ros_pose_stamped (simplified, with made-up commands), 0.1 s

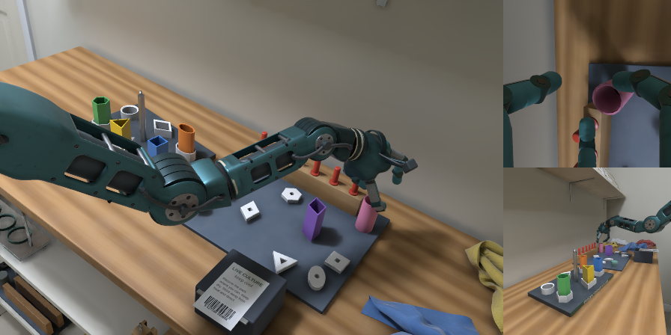R 707 -323 119, 46 -31 -83, -69 47 -56, 58, tips 0 -37 152, 32 19 152, -32 19 152. Base. Camera -79 -485 711, 68 41 -61, 58 -81 10
pose: {position: {x: 0.7070, y: -0.3233, z: 0.1194}, orientation: {x: -0.448, y: 0.846, z: -0.257, w: 0.137}}
gripper: {position: 0.0578}
thumb: {thumb_x: 0.0000, thumb_y: -0.0373, thumb_z: 0.1522}
index: {index_x: 0.0321, index_y: 0.0185, index_z: 0.1521}
middle: {middle_x: -0.0323, middle_y: 0.0187, middle_z: 0.1522}
base: {forward: 0.0000, left: 0.0000, turn_left: 0.000}

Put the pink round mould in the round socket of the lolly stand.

pose: {position: {x: 0.7069, y: -0.3234, z: 0.1011}, orientation: {x: -0.444, y: 0.847, z: -0.258, w: 0.136}}
gripper: {position: 0.0583}
thumb: {thumb_x: 0.0000, thumb_y: -0.0377, thumb_z: 0.1520}
index: {index_x: 0.0325, index_y: 0.0184, index_z: 0.1522}
middle: {middle_x: -0.0322, middle_y: 0.0183, middle_z: 0.1520}
base: {forward: 0.0001, left: 0.0000, turn_left: 0.000}
